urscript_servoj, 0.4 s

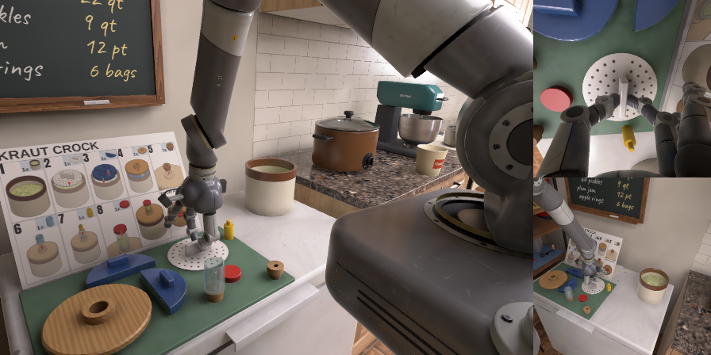R joints -30 48 -16 106 20 27 -22, 591 158 50, 11 2 -99, 98 17 11, 6, tips 0 -14 175, 30 106 172, 0 15 177, -30 104 172. Torso joints 882. Camera -83 398 472, 80 -50 -34, -52 -85 5
servoj([-0.5170, 0.8315, -0.2712, 1.8553, 0.3553, 0.4639, -0.3790])
rq_move(245)
set_thumb([0.000, -0.014, 0.175])
set_index([0.030, 0.106, 0.172])
set_middle([0.000, 0.015, 0.177])
set_ring([-0.030, 0.104, 0.172])
set_torso([0.882])

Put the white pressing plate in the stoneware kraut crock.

servoj([-0.5299, 0.7986, -0.2871, 1.8656, 0.3361, 0.4913, -0.3751])
rq_move(255)
set_thumb([0.000, 0.000, 0.168])
set_index([0.030, 0.102, 0.173])
set_middle([0.000, -0.010, 0.166])
set_ring([-0.030, 0.101, 0.174])
